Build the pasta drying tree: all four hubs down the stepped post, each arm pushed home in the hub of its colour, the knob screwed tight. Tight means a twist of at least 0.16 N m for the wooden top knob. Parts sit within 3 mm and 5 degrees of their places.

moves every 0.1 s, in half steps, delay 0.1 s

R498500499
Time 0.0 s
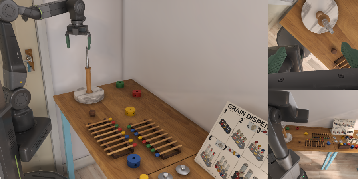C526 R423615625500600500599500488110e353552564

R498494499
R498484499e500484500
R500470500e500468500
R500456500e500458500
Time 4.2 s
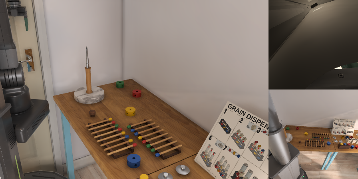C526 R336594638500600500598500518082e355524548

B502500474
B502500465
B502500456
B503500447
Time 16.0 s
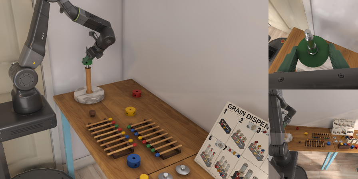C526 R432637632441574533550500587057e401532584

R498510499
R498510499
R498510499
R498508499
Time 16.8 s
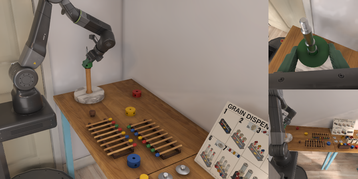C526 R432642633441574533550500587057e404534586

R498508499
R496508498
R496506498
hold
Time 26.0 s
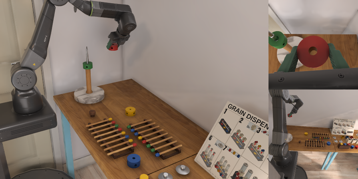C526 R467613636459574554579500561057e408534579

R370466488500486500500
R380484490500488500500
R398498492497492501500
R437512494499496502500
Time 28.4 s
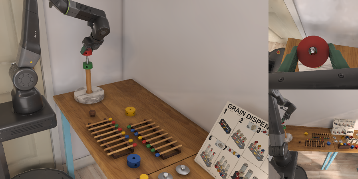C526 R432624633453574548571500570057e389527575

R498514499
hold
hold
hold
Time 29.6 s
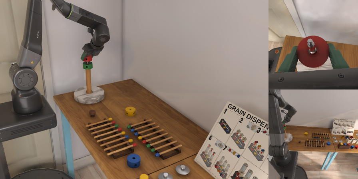C526 R432632633453574548571500570057e393528577

R498510499
R498510499
R498510499
R498510499
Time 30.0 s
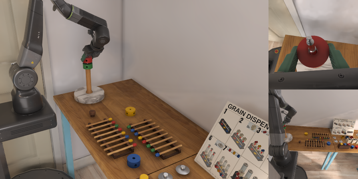C526 R432634633453574548571500570057e394529578

R498510499
R498510499
R498506499
R498502499
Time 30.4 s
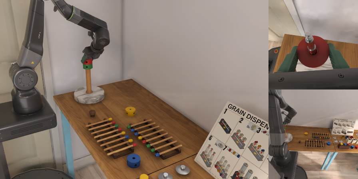C526 R432637633453574548571500570057e396529579

hold
hold
R498500499
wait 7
R498500499500500500525
hold
R498502499
hold
hold
hold
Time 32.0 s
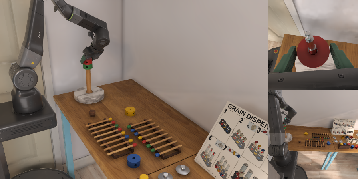C526 R432637633453574548571500570078e396529579

hold
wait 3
R505490494
R511478485
R520466474
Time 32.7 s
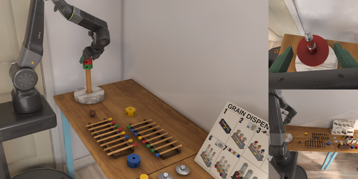C526 R433636632453574548571500570082e396529579

R529462460500502500500
R533482440500504500500
R534508419500506500500
R538526399500508500500
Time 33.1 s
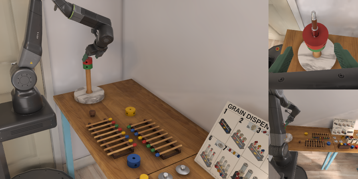C526 R439631622454574549573500569082e395528574

R541532387500510500500
R541534383500512500500
R541536383498512499500
R541538383498512499500
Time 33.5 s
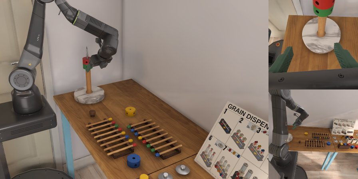C526 R449637598458574553578500562082e403530568

R543538383498514499500
R543538383500516500500
R544538386500518500500
R544538386498520499500
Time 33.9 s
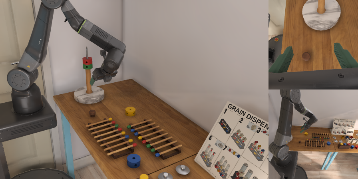C526 R458646572464574557585500553082e414535558

R544538386498520499500
R544536386498522499500
R546538387498526499500
R548538388498528499500
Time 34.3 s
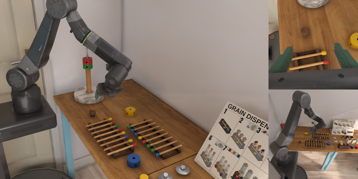C526 R468654547474574562592500539082e425542544

R550536389500530500500
R550536389500532500500
R550536389498534499500
R550536389498534499500
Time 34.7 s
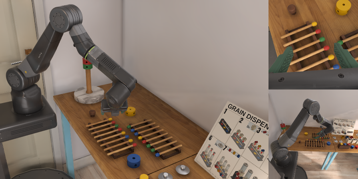C526 R479662523488574567599501517082e432552527

R548536388498532499500
R549538386498530499500
R549538386499528497500
R548538388499524497500
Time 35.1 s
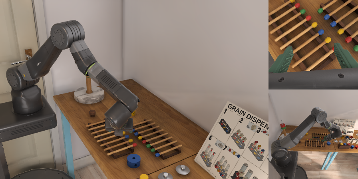C526 R490670497504574567600500494082e436565512

R545536389500520500500
R539532402500518500500
R533528421498514499500
R524518447498510499500
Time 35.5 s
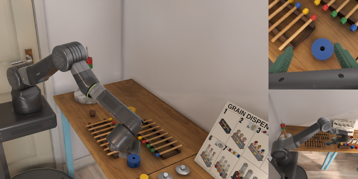C526 R499678474514574566598501479082e439582498

R514510469
hold
R501500498
R499498502
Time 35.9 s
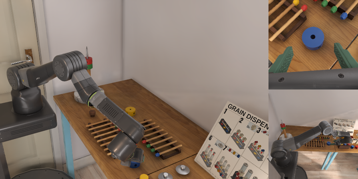C526 R502680468516574565597500476082e440590493

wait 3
R498498504
hold
hold
R499498502
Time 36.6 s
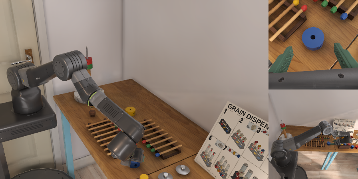C526 R502680468516574565597500476082e440590493

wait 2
R500506509
R502516516
R505532528
R507544538
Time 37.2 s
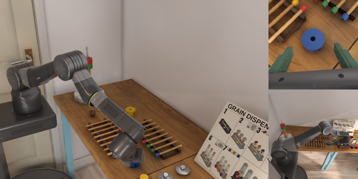C526 R502683471516574565597500476082e441590494

R508548541
R505542537
R503528528
R503516517
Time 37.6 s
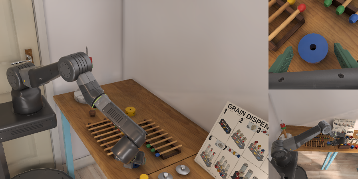C526 R504693479516574565597500476082e444592496

hold
hold
R497498501
hold
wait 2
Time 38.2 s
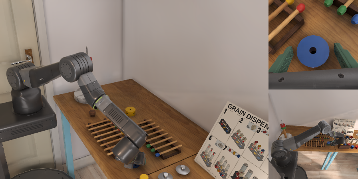C526 R504694480516574565597500476082e445593497

R499498502500502500464
hold
hold
hold
hold
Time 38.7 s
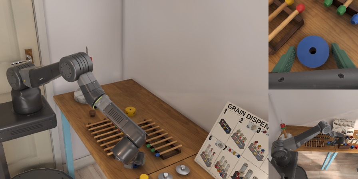C526 R505694480516574565597500475061e445593497

hold
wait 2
R497484501
R497468503
R493448516498498499500
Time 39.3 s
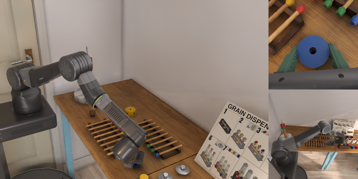C526 R504692480516574565597500475057e445592497

R485434535500494500500
R472424564500490500500
R460424590500486500500
R453426606500484500500
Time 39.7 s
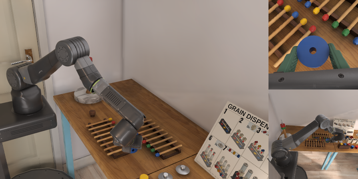C526 R500678490513575565598500480057e441579503

R449430609502484501500
R449432611502482501500
R449432611500480500500
R447430610500480500500
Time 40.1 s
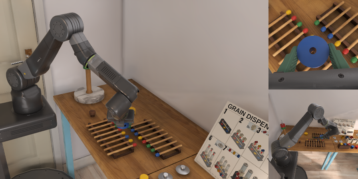C526 R490663514505574567600500493057e434559518

R446428607502478501500
R447428605502476501500
R447426605500476500500
R447424604500476500500
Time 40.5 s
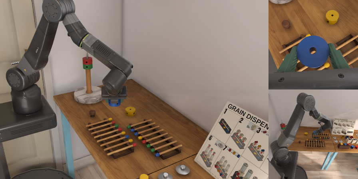C526 R479648537494574567600500509057e424544534

R446422603502474501500
R445422600502472501500
R445420598500470500500
R444420596500468500500
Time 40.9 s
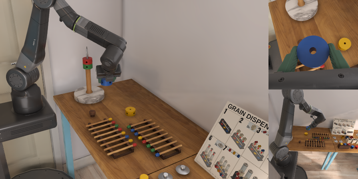C526 R467632558482575564596500528057e410533548

R444420596501466503500
R444424597501464503500
R445428600502462501500
R444438606502462501500
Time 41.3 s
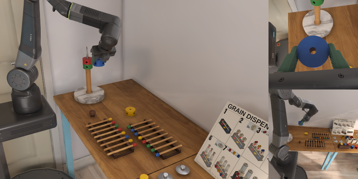C526 R455615579466575557586500551057e395527558

R444450611500462500500
R446464616500464500500
R449474620502468501500
R450484622502472501500
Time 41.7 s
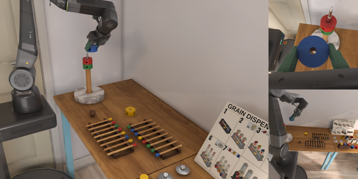C526 R443606603452575545569500573057e387525565

R453492621502476501500
R459502611502480501500
R467508593500484500500
R480514559500490500500
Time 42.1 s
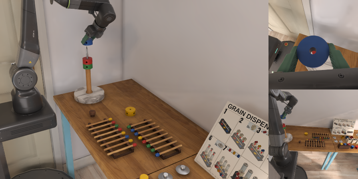C526 R434605628444575536555501584057e386526571

R490518526
R498514505
hold
hold
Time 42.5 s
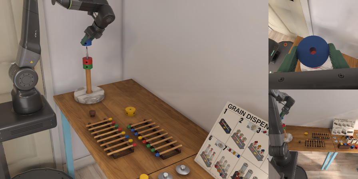C526 R432608633443575535552501585057e388527575

hold
hold
hold
R499500497
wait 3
R499510497
R497524497
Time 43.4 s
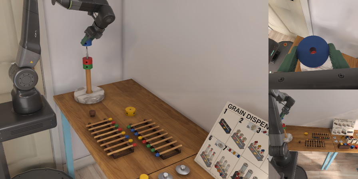C526 R432608633443575535552501585057e388527575

R496542498
R498554499
R498548499
R499532497
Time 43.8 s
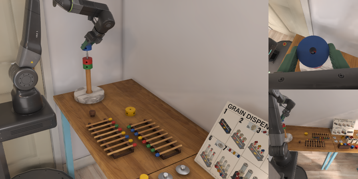C526 R432617633443574535552501585057e391528577

R499514497
R498504499
hold
hold
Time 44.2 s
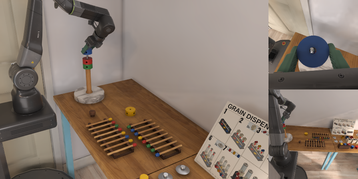C526 R432621633443575535552500585057e393528578

hold
R498502499
R496508498
R496510498
R498512499
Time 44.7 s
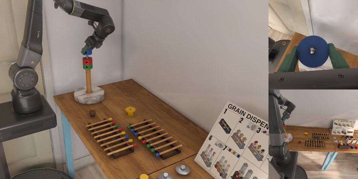C526 R432622633443575535552501585057e393528579

R498510499502500501500
R498510499
R498510499
R498510499
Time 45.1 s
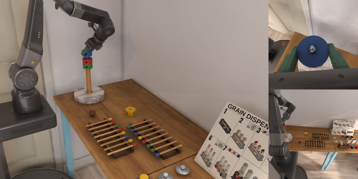C526 R432625633443574535553500585057e394529579

R498508499
R498508499
R498510499
R498510499
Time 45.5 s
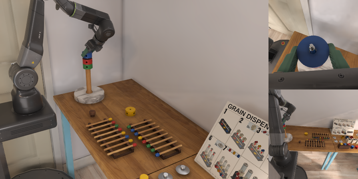C526 R432627633443574535553500585057e395529580

R498508499
R498508499
hold
hold
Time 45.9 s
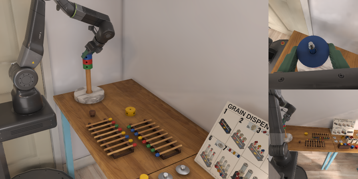C526 R432629633443574535553500585057e397530581

R498498499
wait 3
R498500499500500500525
hold
R498502499
hold
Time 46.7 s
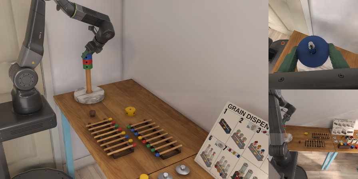C526 R432629633443574535553500585058e397530581

R497502501
hold
hold
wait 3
R505490494
